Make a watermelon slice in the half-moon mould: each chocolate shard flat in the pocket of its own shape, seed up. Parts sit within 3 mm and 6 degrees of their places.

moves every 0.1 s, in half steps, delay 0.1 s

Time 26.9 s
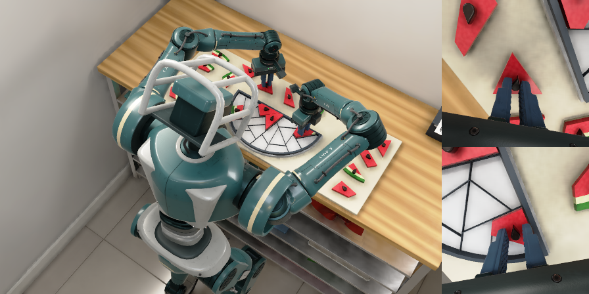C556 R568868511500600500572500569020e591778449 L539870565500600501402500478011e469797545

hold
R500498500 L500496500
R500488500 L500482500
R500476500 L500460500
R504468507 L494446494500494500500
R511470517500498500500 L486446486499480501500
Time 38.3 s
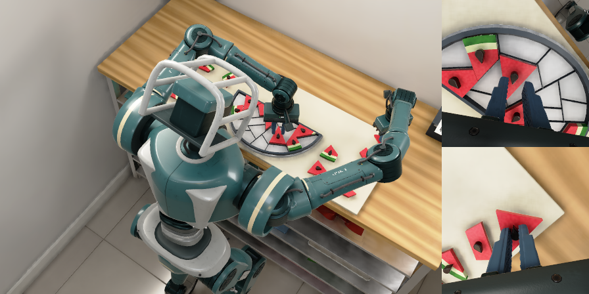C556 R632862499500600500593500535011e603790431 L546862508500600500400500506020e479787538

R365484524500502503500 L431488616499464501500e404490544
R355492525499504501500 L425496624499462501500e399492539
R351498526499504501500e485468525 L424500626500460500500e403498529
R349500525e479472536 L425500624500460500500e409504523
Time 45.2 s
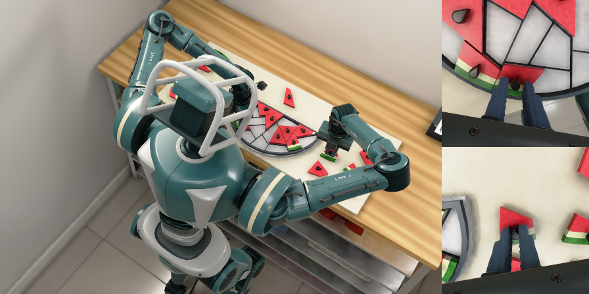C556 R589871490500600500587500451011e605786422 L514868521500600500533500405020e451783549

R499484501 L500488500
R499466501 L500472500
R491452503 L493462507500498500500
R479452504 L483462519500492500500
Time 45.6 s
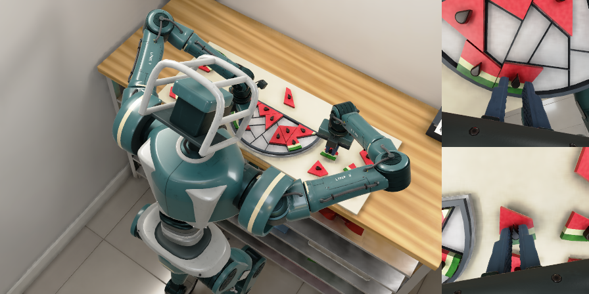C556 R589867490500600500587500451011e605784421 L515865521500600500533500405020e450782548

R446460510e490472518 L462470544500484500510
R408472519e481470546 L436480578500472500500
R379484524 L417490601500464500500
R369494525 L408496610500462500500e386508490
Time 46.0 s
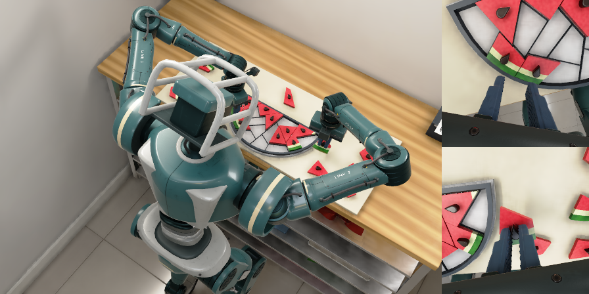C556 R578859492500600500587500451011e602779425 L507859530500600500543500410030e437780549

R369500525 L408502610499460501500
R368504524499498501500 L408506612500460500500
R371510524 L410516608500462500500
R381516523e441498586 L416524600501464501500
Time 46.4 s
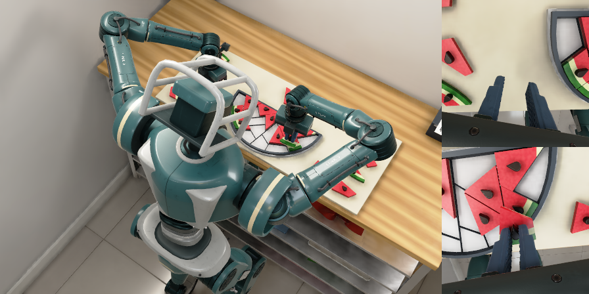C556 R551858497500600500587500451011e595776442 L487859553500600500567499426030e415783546

R409516518 L436526578501472501500
R443514510 L461520549501482501500
R474508505 L483510522e489516497
hold
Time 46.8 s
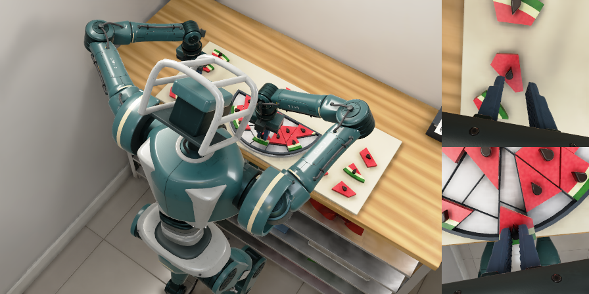C556 R531862500500600499588499452011e584776456 L473864569500600499581500441030e405788543

L499502501
R500498500
hold
R501504501 L500506500
R503514500 L497516500
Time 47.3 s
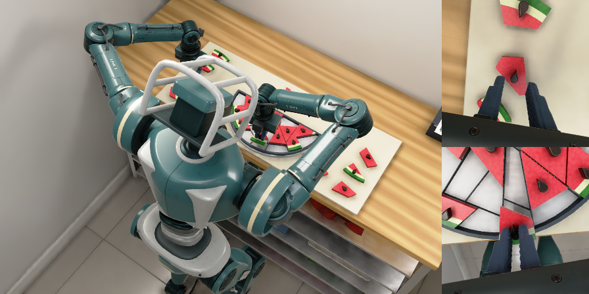C556 R530862501500600500588500452011e584776457 L472864570500600500581500441030e404790543

R503522500500498500500 L496524498
R503526500 L497526500
R500524500 L500522500
R500518500 L500516500
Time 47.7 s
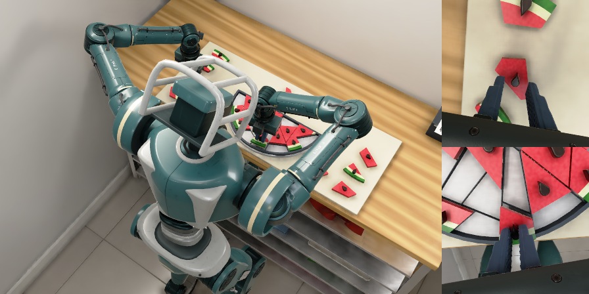C556 R531866501500600500588500452011e584779458 L471868570500600500581500441030e405791543

R500510500 L500508500
hold
L500500500
hold
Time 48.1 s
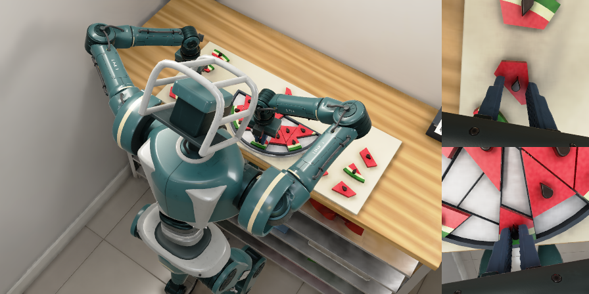C556 R531868501500600500588500452011e584780459 L472870570500600500581500441030e405792544

hold
R500500500500500500509 L500500500500500500478
hold
hold
hold
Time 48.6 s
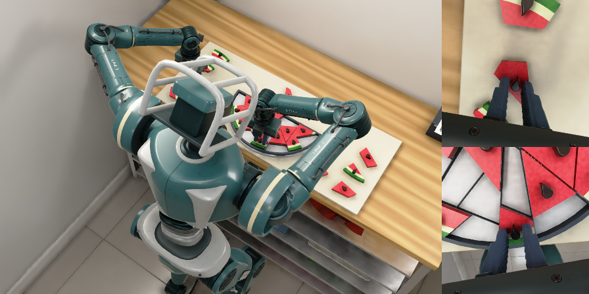C556 R531868501500600500588500452020e584780459 L472870570500600500581500441014e405792544

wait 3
R500496500 L500496500
R500488500 L500482500
R500476500 L500460500
R506470494500498500500 L509448495500496500500
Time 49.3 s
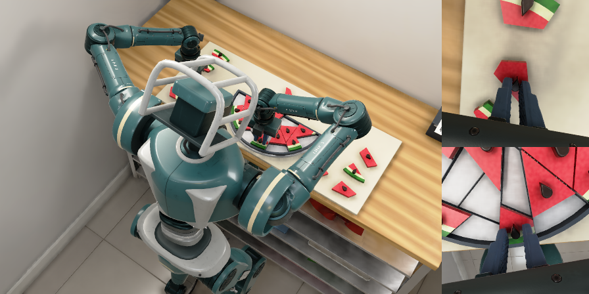C556 R531867501500600500588500452020e584780458 L471869570500600500581500441011e405791543

R519468488500492500500 L523446486500490500500
R542474471500480500510 L553456469499478501500e537472512
R570482452500468500500 L589468448499464501500e569468523
R592490437500458500500 L616484433499452501500e598470528
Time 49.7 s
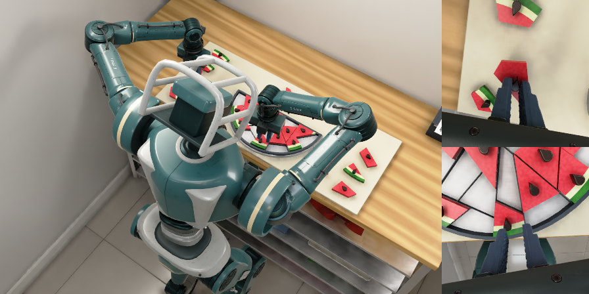C556 R535861498500600500591500458025e587776453 L477859567500600500585500448011e407788544

R599496430500454500500 L626494426500448500500e611474524
R599500430500452500500 L626500426500446500500
R599500430500452500500e544510381 L626500426500446500500
R601502432500452500500e534514376 L629500427500446500500
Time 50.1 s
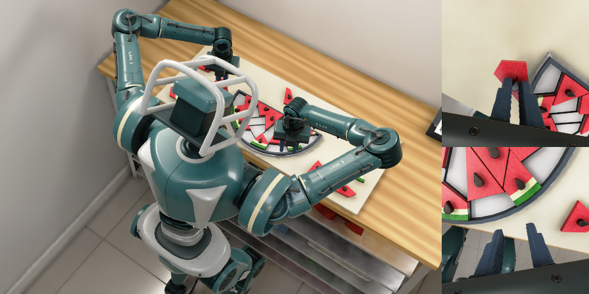C556 R554860484500600500599500489030e600777431 L502857553500600500598500481011e430782549

R599500433501454499500e521520380 L629500427500446500500
R599502430500452497500e516534374 L629502427500444500500
R599504430500452497500e507548374 L628504428500446500500
R598512432499454499500 L625512431500448500500
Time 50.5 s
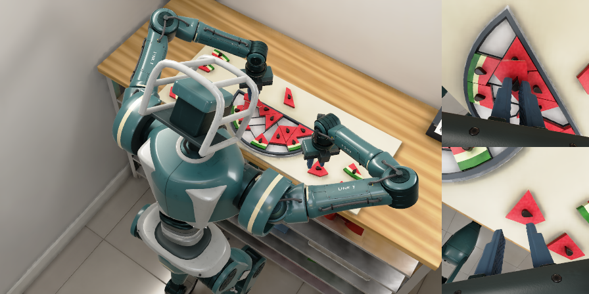C556 R575860470500600501597500523030e606781405 L529857538499600500598501520011e458780546

R591520438500458500500 L616522436500452500500
R570520452500466500500e489540433 L592524451500460497500
R543516470499478499500 L554518470500476497500
R520508486 L524510488501488499500
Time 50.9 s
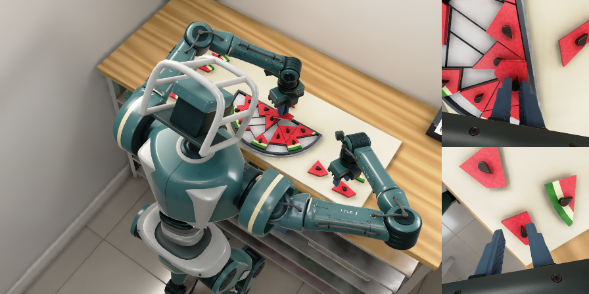C556 R594863458499600501587500550030e604791384 L553860524499600500586501551011e482785536

hold
L501500501
hold
hold
R500512500500498500500 L500510500
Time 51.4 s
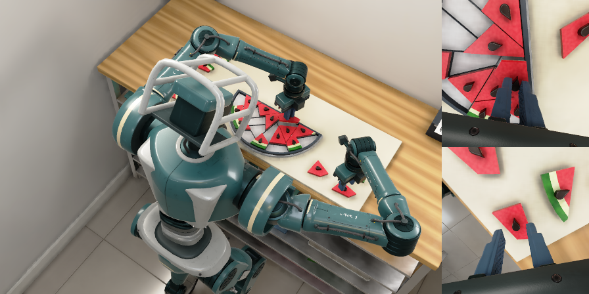C556 R596864456500600500584500554030e604793382 L556862522500600500583500556011e485786534

R501522499 L499520499
R503528500 L499526499
R501526501 L500524500
R500518500 L500520500
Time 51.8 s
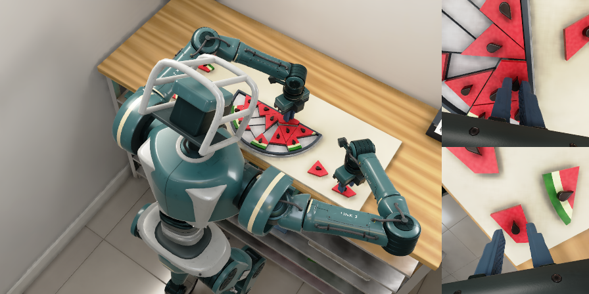C556 R597868456500600500584500554030e604793383 L556865522500600500583500555011e485787534

R500510500 L500514500
R500504500 L500506500
R500502500
hold
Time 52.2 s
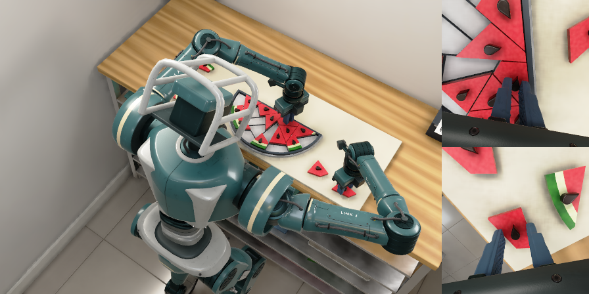C556 R596871456500600500584500554030e604794384 L556868522500600500583500555011e485789534

hold
R500500500500500500478 L500502500500500500510
L500502500500500500509
hold
hold
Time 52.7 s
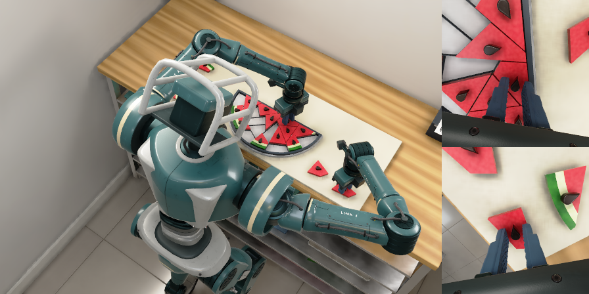C556 R596871456500600500584500554016e604794384 L556868522500600500583500555020e485789534

L500500500
hold
R500498500
R500496500 L500496500
R500484500 L500486500
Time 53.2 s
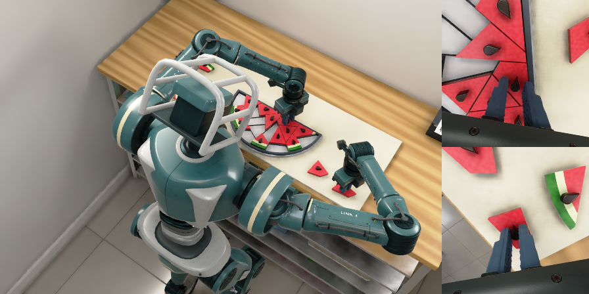C556 R597870456500600500584500554011e604794384 L556868522500600500583500555020e486789534

R500466500 L500472500e496480498
R493452507500506500500 L493464507500504500500e489474503
R481452518500514500500 L483462517500510500500e477474511
R461460543500532500500e510470548 L461468537499524499510e457482527
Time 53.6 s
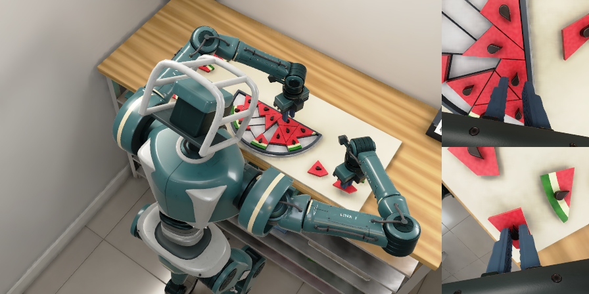C556 R596863457500600500586500552011e604793383 L555862523500600501584500554020e484786534

R433472572499556501500e515460591 L435478565499542499500e428486544
R414484593499574501500e514460625 L415490584500554500500e408496549
R406494601499580501500e504468640 L406496590500560500500e403500546
R404498602500584500500e491474644 L405500591500560500500e402504539
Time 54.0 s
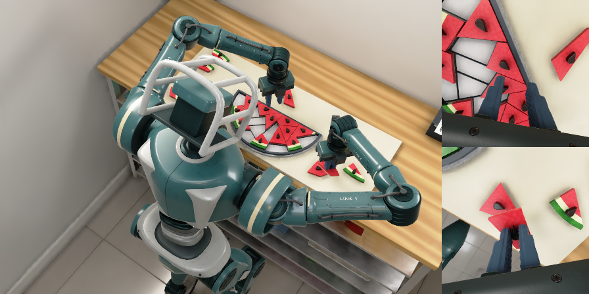C556 R581858472500600500599500513011e606786399 L541858537500600500597500526030e471783542

R403500601500584500500e478478642 L406500590500560500500e402506530
R404500602501582501500e464484636 L407500591500560500500e406508523
R403500604501584501500e453488633 L406500593500562500500e411512516
R403500604501584501500e439492627 L406500593500562500500e413512511
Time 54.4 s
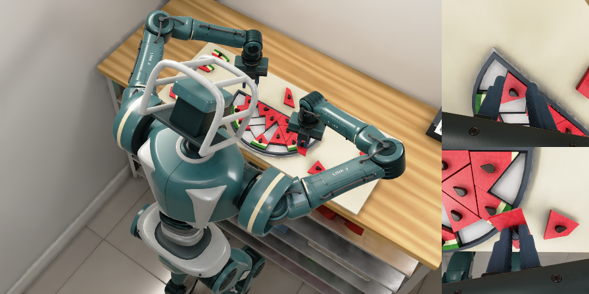C556 R561858493500600500589500455011e602781429 L521858556500600500598500482030e450784549

R406500601500582500500 L407500591501560499500e419512505
R404500602500584500500 L407502591501562499500e426512501
R404502602500582500500 L407506591501562499500e435514499
R410510600501580499500 L412516587501558501500e448520497
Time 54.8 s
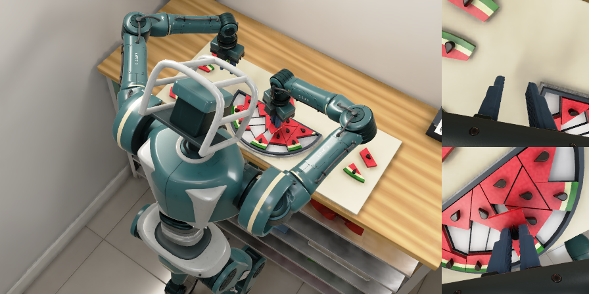C556 R541858514500600499549499413011e587780455 L501859574501600500582499442030e433787550

R417516593501574499500 L416524583501554501500e459524498
R433518572501560501500 L435526565501544501500e473520498
R462512544501536501500 L460520539501528499500e486510500
R484506521503518500500 L481510518501514499500e490504498
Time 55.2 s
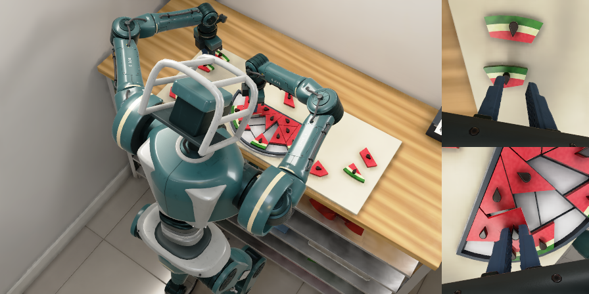C556 R524861531500600499504499400011e568784472 L485863590500600500557500418030e424791550

R498502507501506499500
L501500501
hold
hold
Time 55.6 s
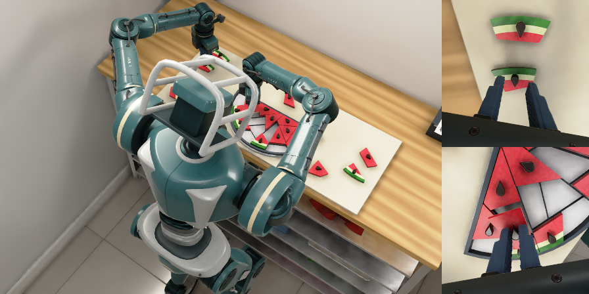C556 R523862533500600500499500400011e565785474 L484864591500600500554500416030e423792549

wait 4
R501510499 L499510499
R503520497 L497522497500502500500
R501526499 L496528498
R500526500 L497526500
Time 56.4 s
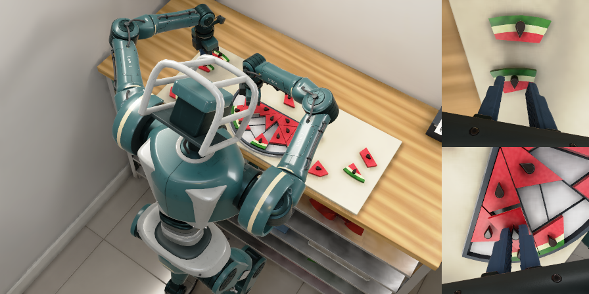C556 R524864532500600500499500400011e565786474 L484866591500600500554500416030e423793550

R500520500 L500518500
R500514500 L500510500
L500504500
L500502500
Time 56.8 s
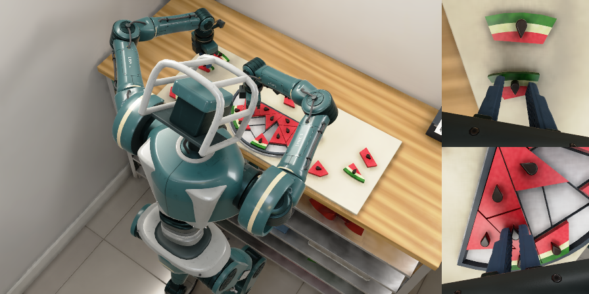C556 R524868532500600500499500400011e565788474 L483870591500600500553500415030e423794550

hold
hold
R500500500500500500510 L500500500500500500478
R500500500500500500509
hold
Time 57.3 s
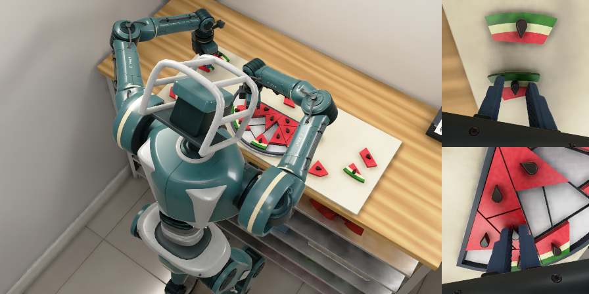C556 R524868532500600500499500400012e565788474 L483870591500600500553500415029e423794550

hold
hold
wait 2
R500498500 L500498500
R500494500 L500492500
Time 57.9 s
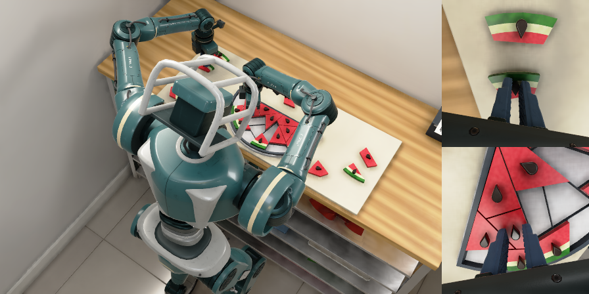C556 R524868532500600500499500400020e565788474 L483870591500600500553500415011e423794550

R500482500 L500472500
R503472497 L501452499500498500500
R512466486500504500500 L507444490500488500500
R525470471500506500510 L515450478499474501500
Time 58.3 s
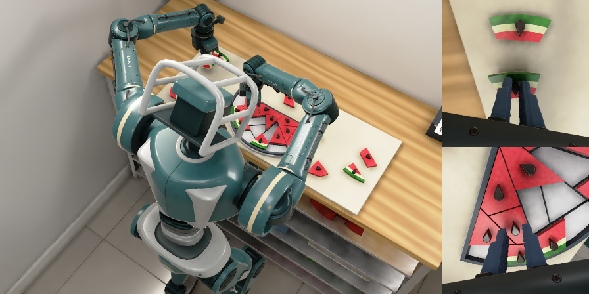C556 R524864532500600500499500400020e566786474 L484864590501600500555500416011e422793549

R554478443500512500500 L531462457499446501500e506472497
R577486415499516501500 L545476437499418501500
R593494397499520501500 L553488425499402501500
R597498393500522500500 L554496421499398501500
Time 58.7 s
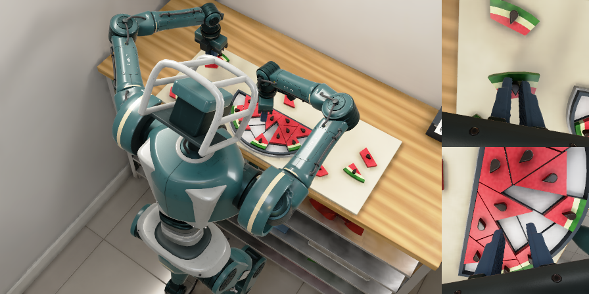C556 R536860519500600500490500401030e577780465 L491857581500600500585500448011e423788549

R597500393500522500500 L553500422499398501500e532482502
R596502395499520501500 L556500422499398501500e540478501
R596504392497520500500 L556504422499396501500e545482501
R593510395497520500500 L553510425499398501500e547486500
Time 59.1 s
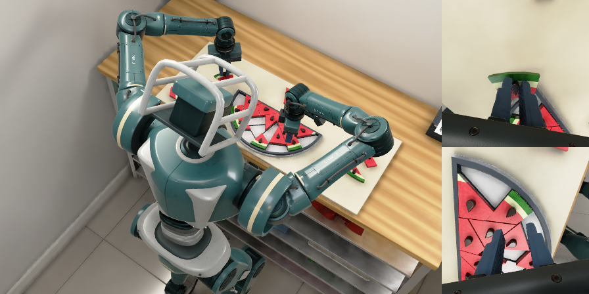C556 R556860497500600501475501403030e595776442 L502857564500600501598500517011e430784549

R589516402499520499500 L548516429499404501500
R580522413500518500500e532528389 L544522436499416501500
R555518439500512500500e522532418 L531522454500440500500
R530512465497506500500e512528455 L517514478499466499500
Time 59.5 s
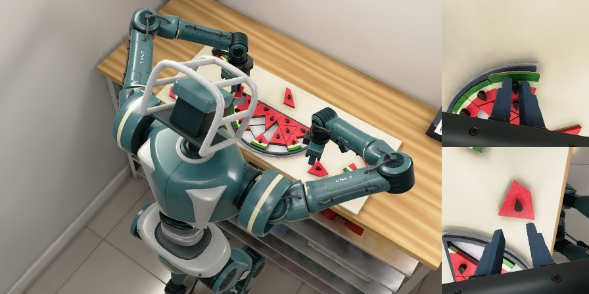C556 R574863478500600501462501407030e604778417 L513860550499600500569500573011e440782549

R510506488 L506506492499486499500
R504502499499502499500
hold
hold
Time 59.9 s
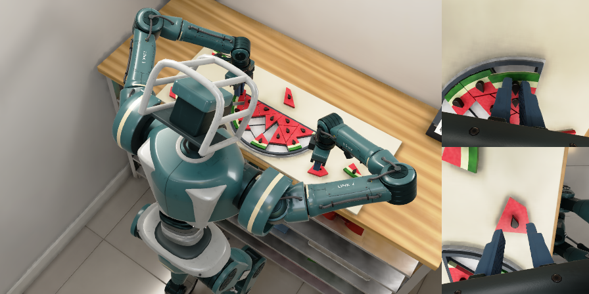C556 R576864475500600500460500408030e606782411 L514862549500600500561500579011e442782549

R503512497 L500508500
R506524497 L500520500
R504528499 L500526500
R503524500 L500526500
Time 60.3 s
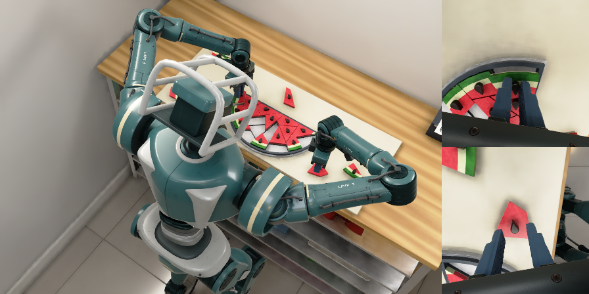C556 R577867475500600500460500408030e606783411 L514864548500600500561500579011e443783549

R500518500 L500520500
R500512500e503516500 L500514500
R500506500
hold
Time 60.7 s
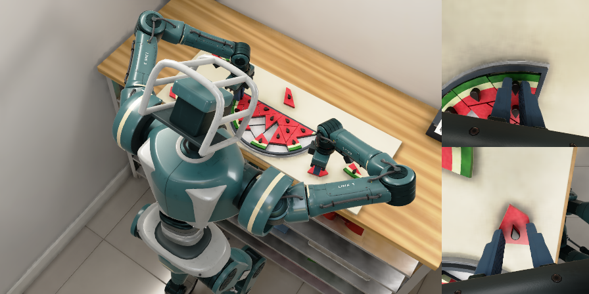C556 R577871475500600500460500408030e606786412 L514868548500600500561500579011e444785550

hold
R500500500500500500478 L499502501500500500510
L500502500500500500509
hold
hold
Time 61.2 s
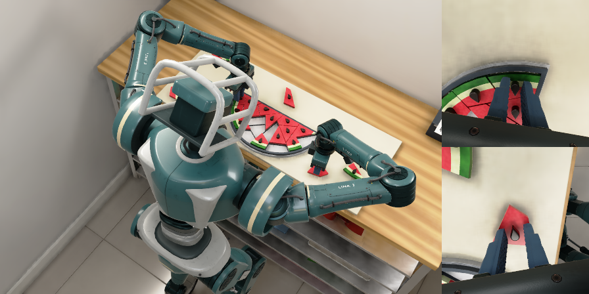C556 R577871475500600500460500408019e606786412 L514868549500600500561500579021e444785550

hold
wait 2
R500498500 L500498500
R500492500 L500494500
R500474500 L500480500
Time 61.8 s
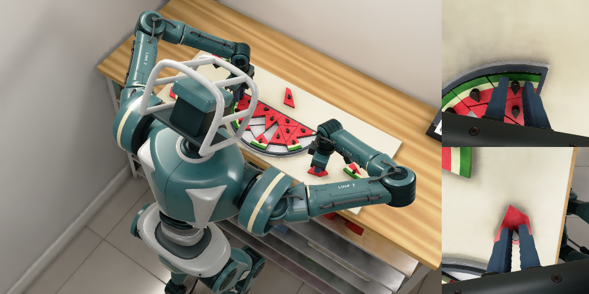C556 R577871475500600500460500408011e606786412 L514868548500600500561500579020e444785550

R499456501500498500500 L498466504500502500500
R487450512500490500500 L495462515500514500500
R471454525500480500500 L491466534500530500510
R441466548500460500500 L483474566501560499500e473516504
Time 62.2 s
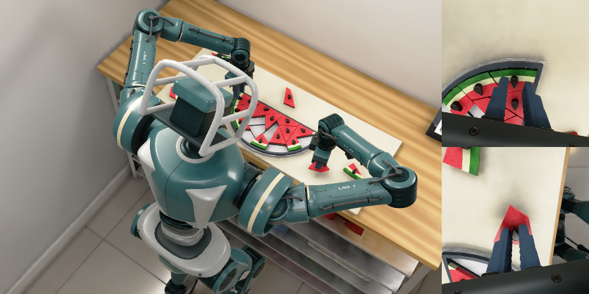C556 R576863476500600500463500407011e606784411 L514862550500600500564500577020e442783550

R416478569500442500500e475478604 L474484594501584499500
R403490581500434500500e465484622 L469494610501596499500
R403496581500434500500e458492618 L469500610501598499500
R405502577501434501500e451506613 L471504608501600499500
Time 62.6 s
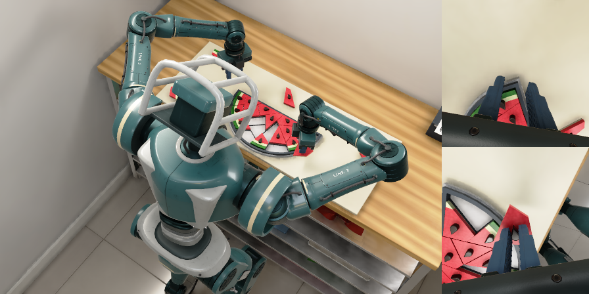C556 R561858488500600500498500400011e601779429 L508858567500600500594500534030e437787550

R406504576501436501500e447510603 L471506608501598499500
R408510577501436501500e440516599 L472512607501596499500
R408516577503436500500 L472522604503596500500
R421518567503444500500 L475528590503584500500
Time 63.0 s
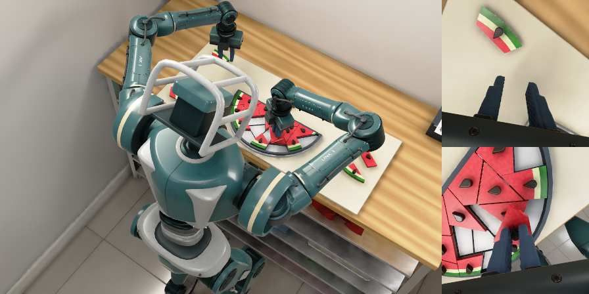C556 R541859504500600499544499410011e590781452 L502859589500600499594499466030e438791551

R448514544501464501500 L485522559503556500500
R474508522501482501500 L494512531503530500500
R493504507 L501504510501512499500
hold
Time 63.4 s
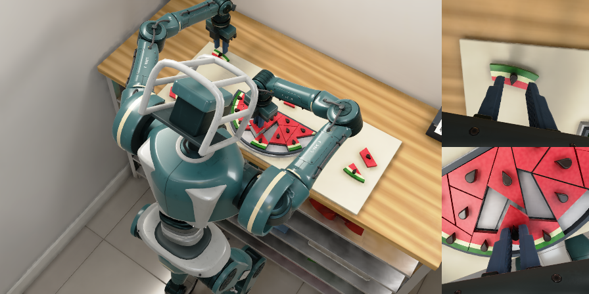C556 R529862514500600500568500426011e580785463 L498864602500600500571500430030e444797551

R501500501500500500500
L500500500501500501500
hold
hold
